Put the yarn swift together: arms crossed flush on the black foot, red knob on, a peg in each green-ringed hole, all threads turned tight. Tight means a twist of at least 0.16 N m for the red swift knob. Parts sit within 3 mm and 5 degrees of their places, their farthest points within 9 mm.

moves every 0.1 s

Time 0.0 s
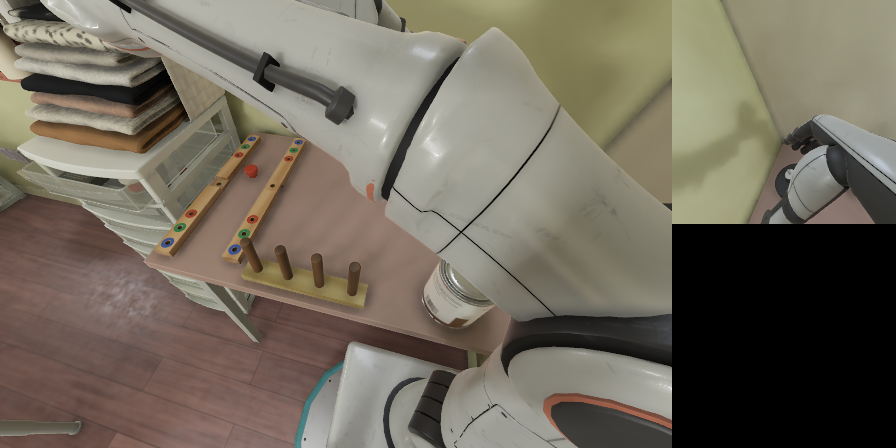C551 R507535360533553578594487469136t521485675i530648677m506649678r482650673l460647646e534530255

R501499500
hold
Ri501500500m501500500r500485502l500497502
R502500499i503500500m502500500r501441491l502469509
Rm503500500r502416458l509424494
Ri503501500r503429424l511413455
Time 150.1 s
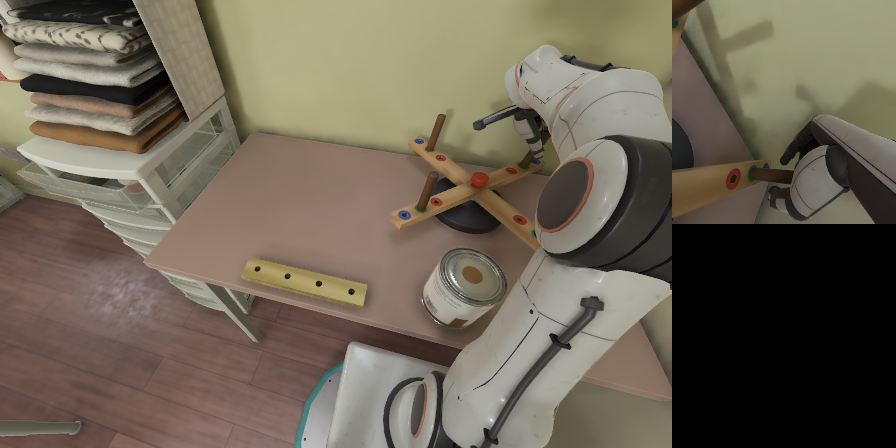C551 R638602400562577486525497597024t521535677i522599679m509561605r486557593l470554583e556537279

R493491501l500501502
R487483501
R483475501
R483467497
R487463492
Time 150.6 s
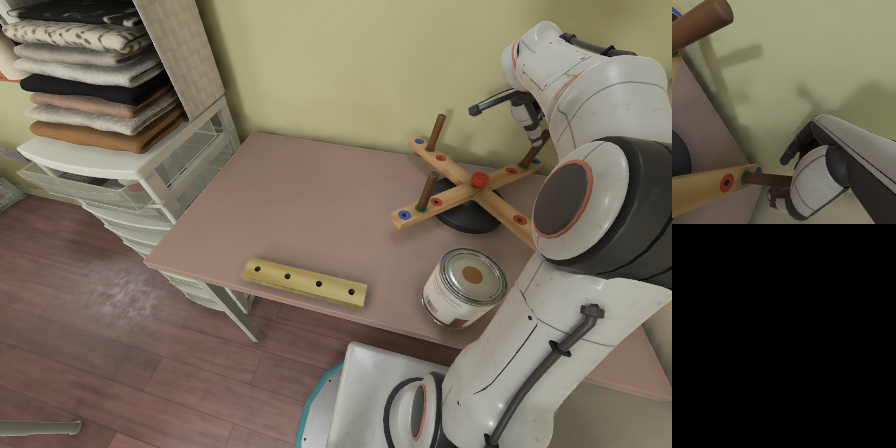C551 R631591400562577486525497597024t521535677i522599679m509561605r486557593l470555585e553536277

R491463489
R494464488
R495471489
R496478492
R498488495
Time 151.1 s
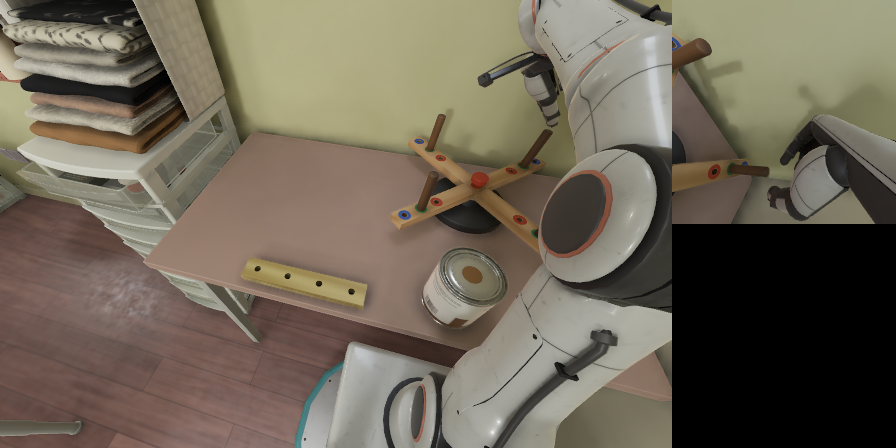C551 R627575395562577486525497597024t521535677i522599679m509561605r486557593l470555585e551534273

R500494497
hold
hold
hold
hold
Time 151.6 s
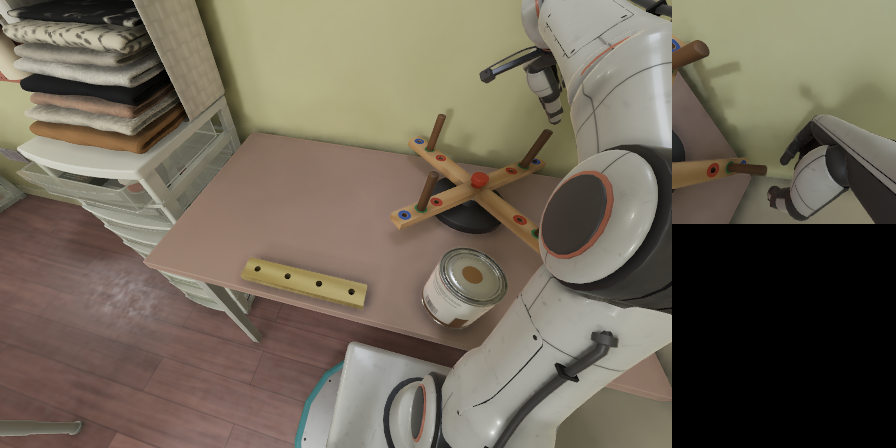C551 R627574395562577486525497597024t521535677i522599679m509561605r486557593l470555585e551534272

hold
hold
hold
hold
hold
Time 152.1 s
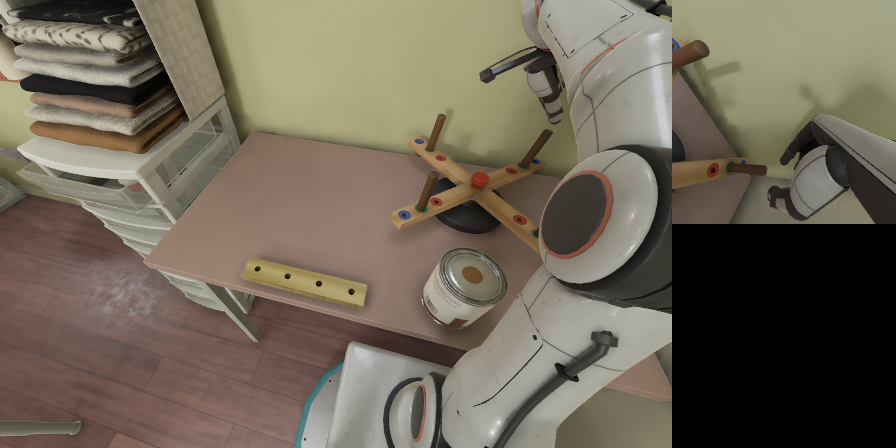C551 R627574395562577486525497597024t521535677i522599679m509561605r486557593l470555585e551534272

done
